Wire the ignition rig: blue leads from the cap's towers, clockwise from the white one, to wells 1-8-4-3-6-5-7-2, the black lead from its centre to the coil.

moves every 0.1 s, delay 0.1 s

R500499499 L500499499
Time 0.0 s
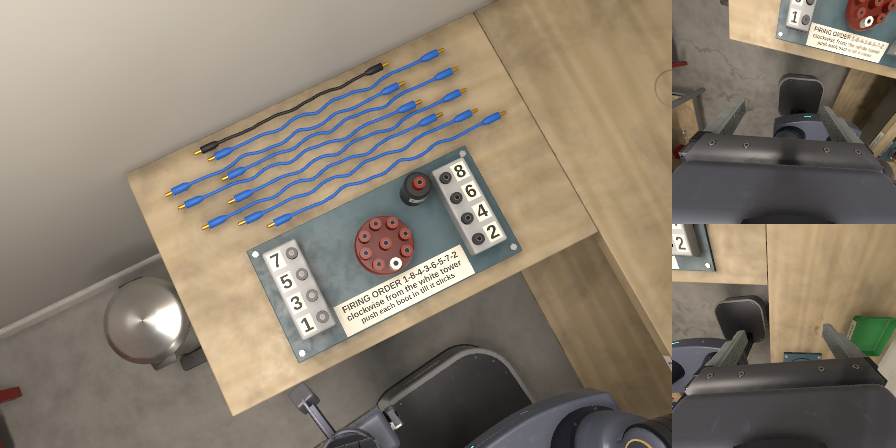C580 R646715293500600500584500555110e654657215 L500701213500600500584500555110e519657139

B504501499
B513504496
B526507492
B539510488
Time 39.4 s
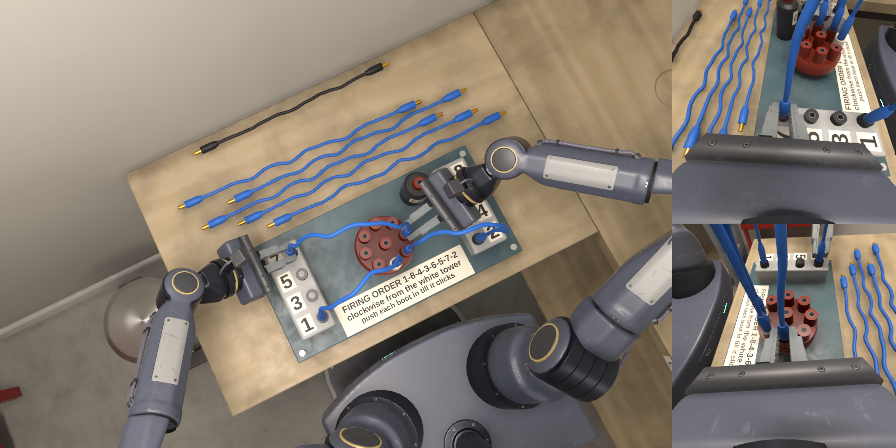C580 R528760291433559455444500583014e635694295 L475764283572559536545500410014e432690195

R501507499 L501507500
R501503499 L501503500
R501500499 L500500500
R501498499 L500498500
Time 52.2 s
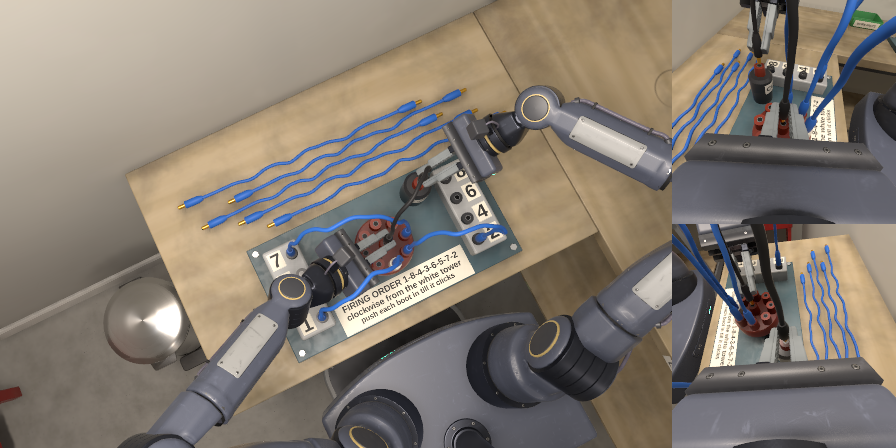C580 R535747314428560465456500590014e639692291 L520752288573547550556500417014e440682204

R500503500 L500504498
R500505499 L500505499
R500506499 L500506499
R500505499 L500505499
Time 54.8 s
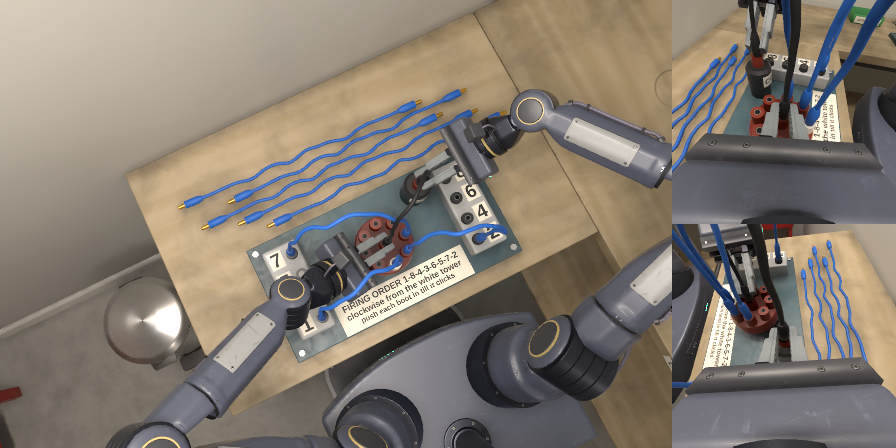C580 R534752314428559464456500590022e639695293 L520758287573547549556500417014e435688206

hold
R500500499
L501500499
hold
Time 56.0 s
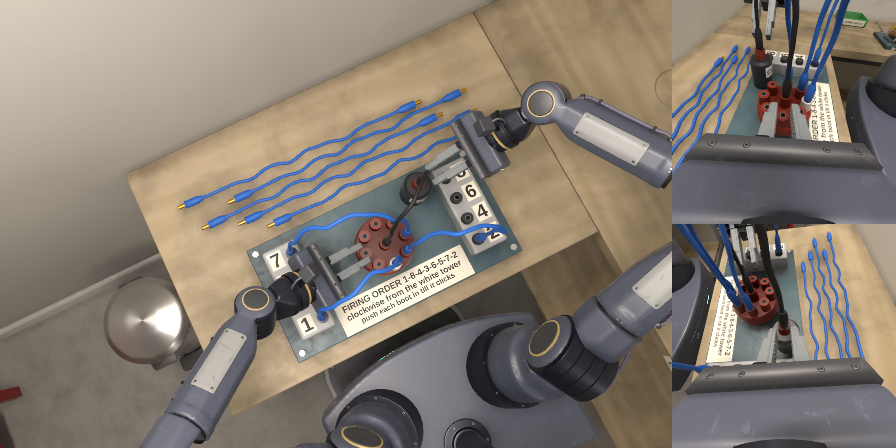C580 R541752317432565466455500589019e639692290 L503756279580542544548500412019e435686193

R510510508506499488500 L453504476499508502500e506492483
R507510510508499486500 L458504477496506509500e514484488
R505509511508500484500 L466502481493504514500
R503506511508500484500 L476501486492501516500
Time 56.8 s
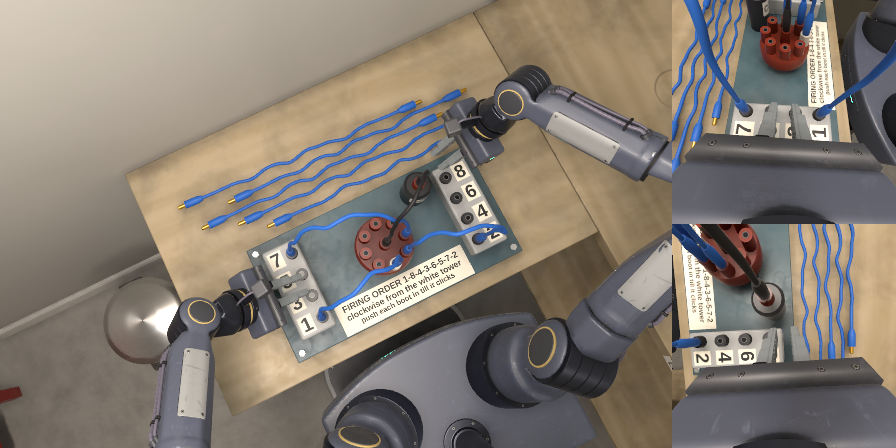C580 R544758327464592481454500589019e624682291 L479758267561574529543500410019e452669186

R500501510507500488500 L490501502492497517500
R500501510507500487500 L488501504492497517500
R501502511507501487500 L486502506491498517500
R501503511507501487500 L483504509491499517500
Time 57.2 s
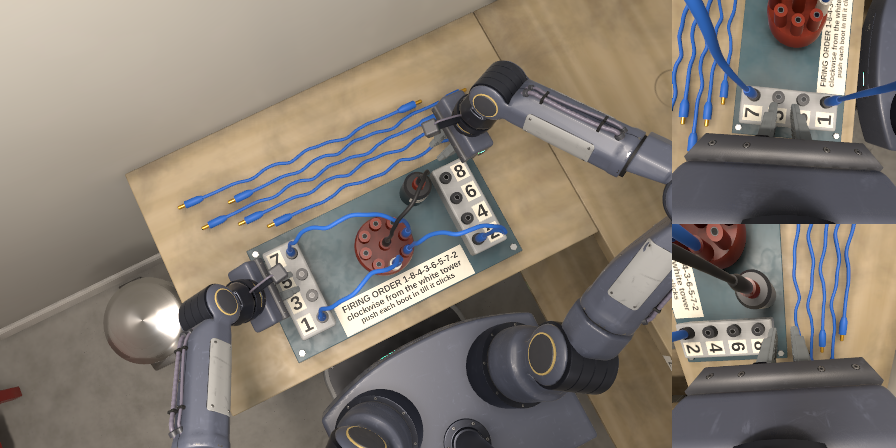C580 R544759331480597489454500589019e618680293 L475759268542588522546500411019e457666188

R502504512507500486500 L479505513491500518500
R502504512508499485500 L474506517491501518500
R503505512508500484500 L470507520491502517500
R503505513509500484500 L467508523492503517500
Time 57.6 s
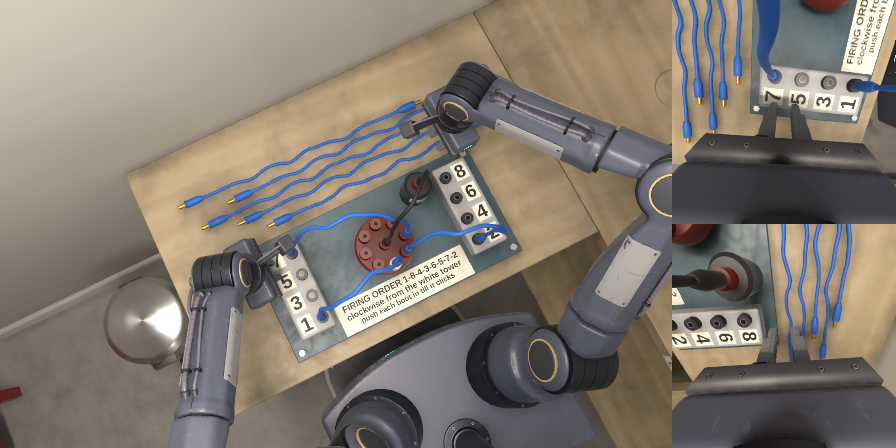C580 R545761337504600502454500589019e606679296 L463761276515599507545500411019e455668201

R503505514509500484500 L467508524492503518500
R503505514508500484500 L468507525492502518500
R502505515508500485500 L470506524492502518500
R500505515508501485500 L472505523492501518500
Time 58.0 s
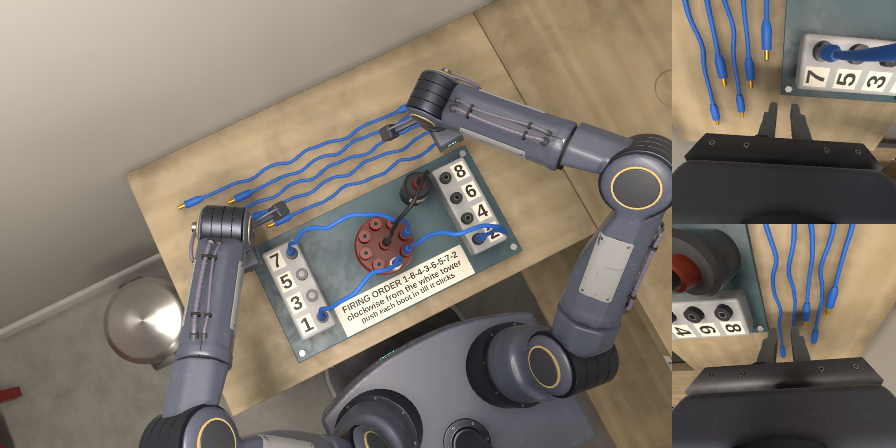C580 R546763344527595513454500589019e595681299 L449765287490599495542500409019e453674218

R500505514508501486500 L475504520492500518500
R500505514507500486500 L477505519492500518500
R500508514507500487500e474516510 L480507517492499517500
R499511513507501488500 L482510516492499517500
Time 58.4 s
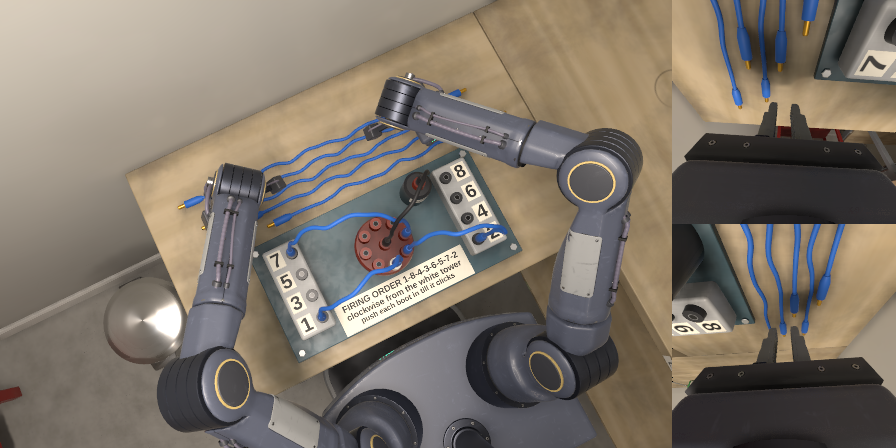C580 R546766350546586523455500589019e583686302 L439767295465592483543499410019e457680234

R499515511505501490500 L485513513494499515500
R499518507503500493500 L491517508496499510500
R500515504502500496500 L495514503498499505500
R501507501 L499507500
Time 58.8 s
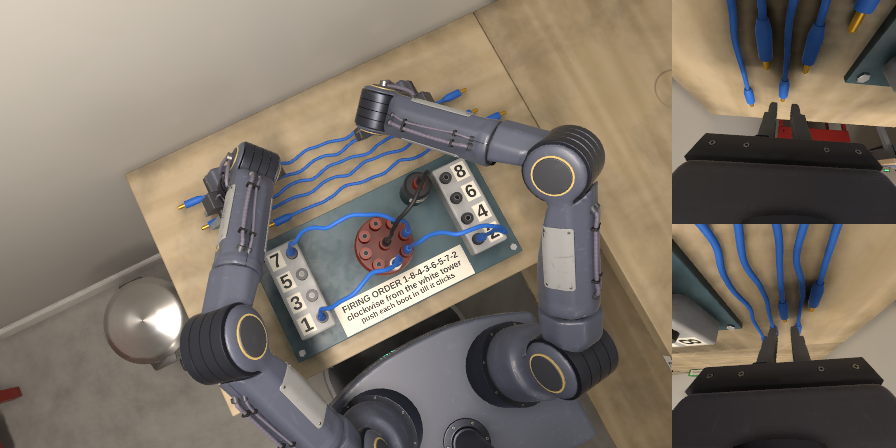C580 R545773354555579527456501590019e576693305 L434774299452584476544500410019e460687244

R501501499
L501499499
hold
hold
R500504499 L500503500500501501500
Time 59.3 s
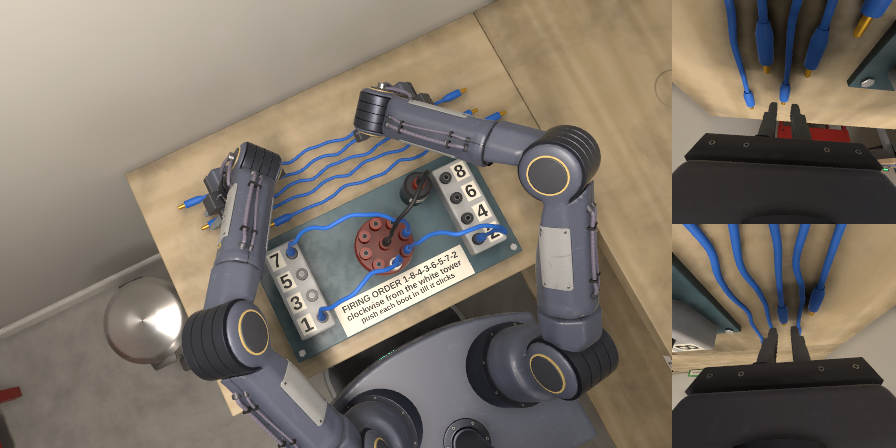C580 R545774354555579527456500590019e575693305 L434774300452584476544500410019e460687244

R501509499 L501508500
R501513499 L501512500
R501513499 L501513499
R500511499 L500512498
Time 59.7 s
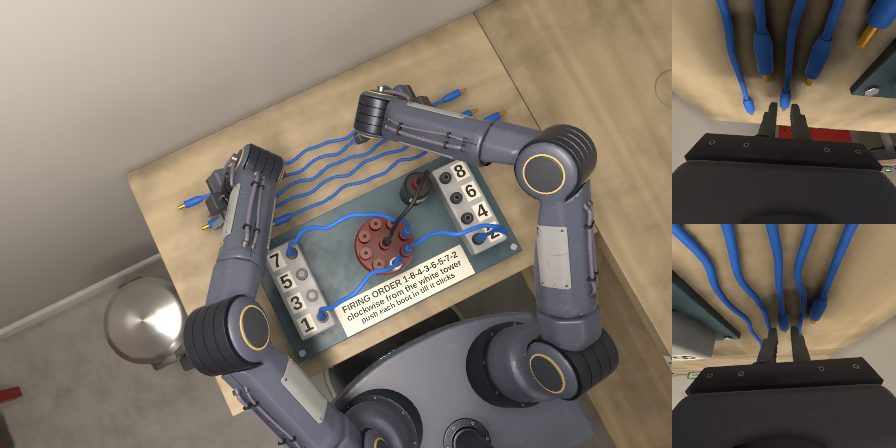C580 R545778354555579527456500590019e575695306 L434779300451584476544500410019e460689246

R500509499 L500509499
R500505499 L500505499
hold
R501500499
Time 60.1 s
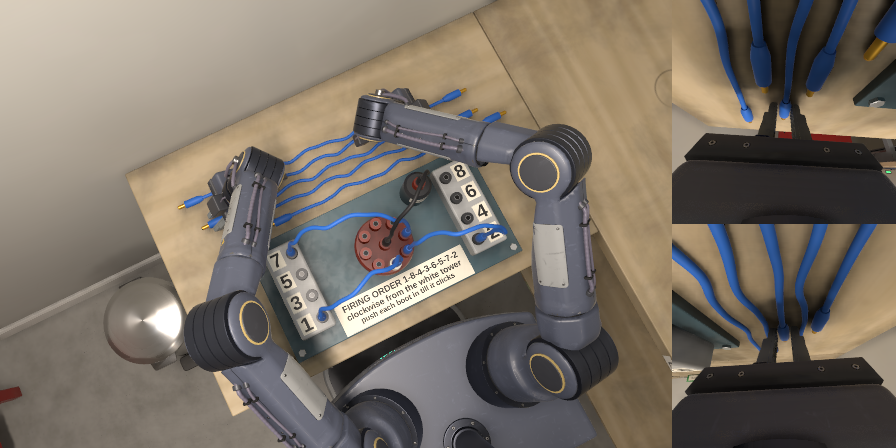C580 R545781354555579527456500590019e574696307 L434781300451584476544500410018e460690247

R501500499501500500482 L501500499500500500482
hold
hold
hold
hold
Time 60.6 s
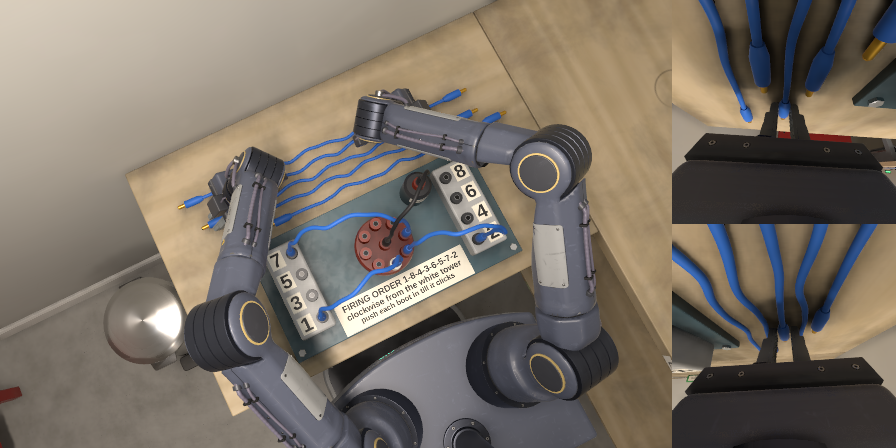C580 R545781354555579528456500590014e574696307 L434781300451584476544500410014e460690247

hold
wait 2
R501491499498500504500 L501491499502500496500
R501481497496500508500 L502482497504500492500e488491482
R501470493495499511500 L503475492506500487500e484485472
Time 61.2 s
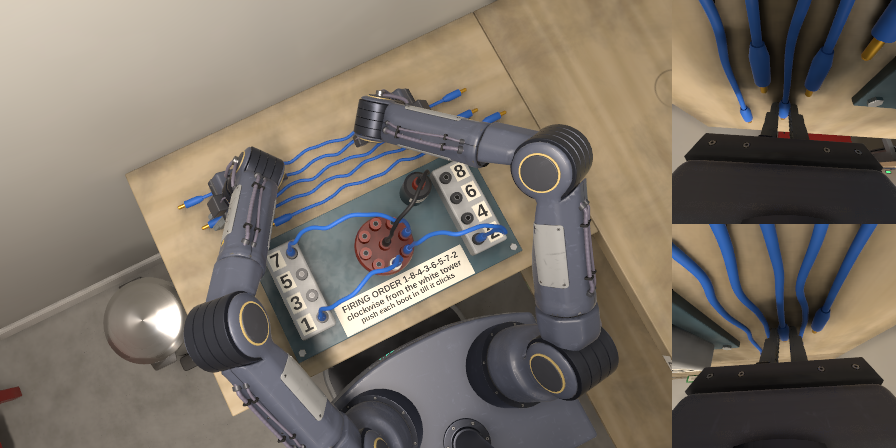C580 R545779354552581526456500590014e577693306 L434779300454586477544500410014e458688244

R500466489494499512500 L504473488508500484500
R501466486493500513500 L507474485509499483500
R501469484493500513500e530484491 L510477482508499483500
R501473483493500513500 L512479480508500483500
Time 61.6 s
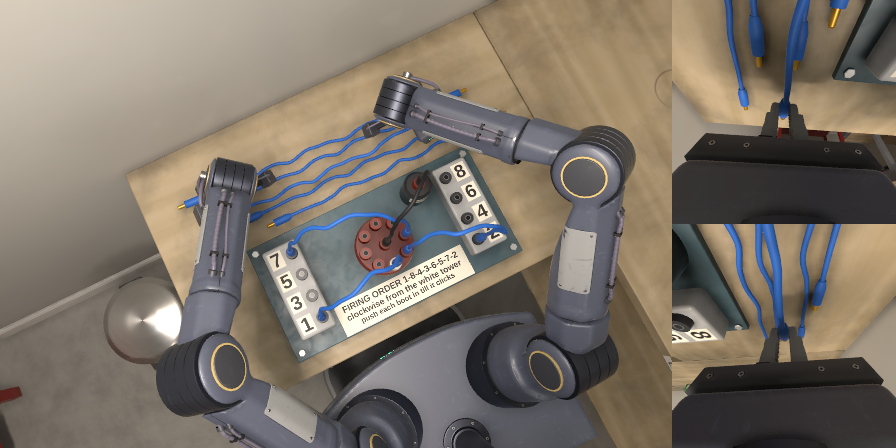C580 R545767350539590520455500589014e586686303 L436770296471595486544500410014e453682232

R500475482493500513500 L515479480509500482500
R499479482493500514500 L519478481509500482500
R498483483493500515500 L523476483508501483500
R498487484492500515500 L527474485508501483500
